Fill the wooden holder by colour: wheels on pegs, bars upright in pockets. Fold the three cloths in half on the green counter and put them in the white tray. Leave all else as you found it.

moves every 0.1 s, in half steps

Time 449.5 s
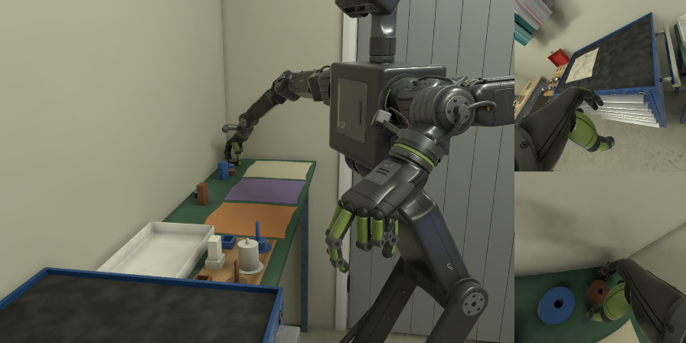C516 R470631740500600501444499583061t515508625i524585625m507585625r490540566l478539559e526545670 L533577396499600500590501543064t515493625i524414625m506414625r490460566l478461560e628524427

hold
Rm499501501
R500504498
R500500498
R500496498
R502492498
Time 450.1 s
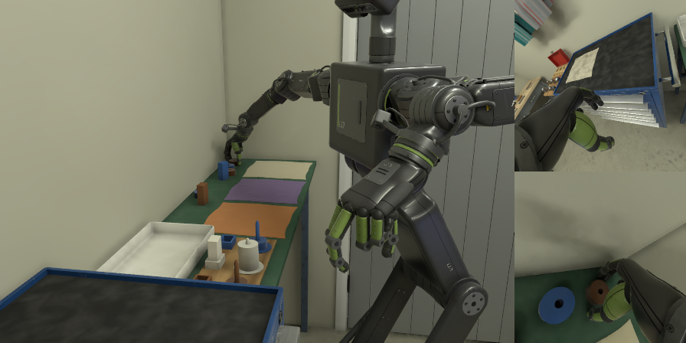C516 R469630739500600501444499583062t515508625i524586625m506585625r490540566l478539559e526544670 L533577396499600500590501543064t515493625i524414625m506414625r490460566l478461560e628524427

R502490498
hold
Rm500500499
hold
Ri500499500m500499500
R500498500t500504500i500495500m500495500
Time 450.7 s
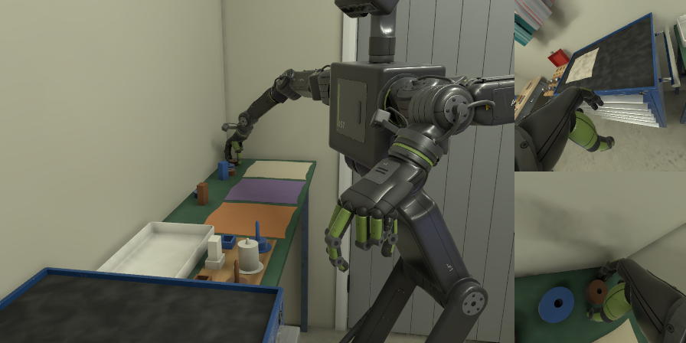C516 R470630739501600500444500583062t515508625i524586625m506586625r490540566l478539559e528544671 L532577396499600500590501543064t515493625i524414625m506414625r490460566l478461560e628524427

hold
Ri500495500m500495500
Rt500503500i500495500m500495500
Rt500504500i500495500m500495500
Ri500495500m500495500
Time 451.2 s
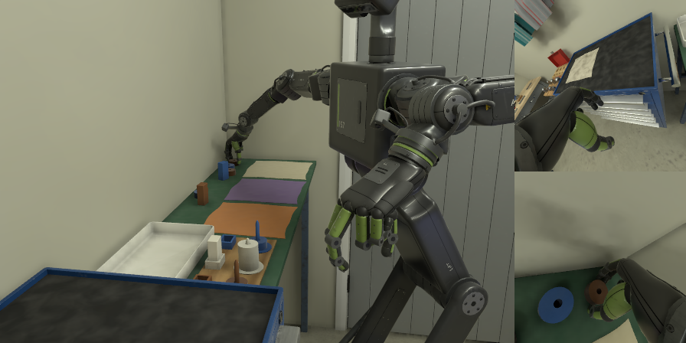C516 R470630740501600500444500583049t515513625i524578625m506578625r490540566l478539559e527544671 L532577396499600500590501543064t515493625i524414625m506414625r490460566l478461560e628524427

Rt500504500i500495500m500495500
Rt500504500i500495500m500495500
Rt500505500i500495500m500495500
Rt500502500i500499500m500499500
Rt500507499i499498500m500498499r500501499
Rt501513498i499496499m500496498r500500497l501500497
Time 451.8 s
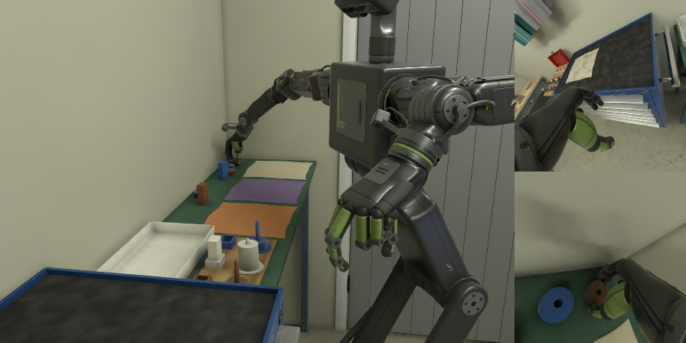C516 R470630739501600500444500583043t515515625i524573626m506573626r490540565l478539559e527544671 L533577396499600500590501543064t515493625i524414625m506414625r490460566l478461560e628524427

Rt501514498i499494499m500494498
Rt501514498i499492499m500492498r500500497
Rr500500497l501501498
Rl501501498
Rr500500497l500501498
hold
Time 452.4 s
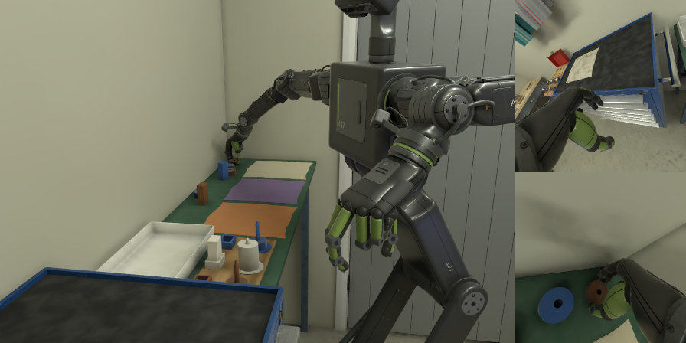C516 R470630740500600500444500583041t515517625i523573626m506573625r491540560l479540554e527544671 L532577396499600500590501543064t515493625i524414625m506414625r490460566l478461560e628524427

Rr499500497l500500498
R500488498
R500472496r500501498l500501498
R502450494
R503432488e563480517
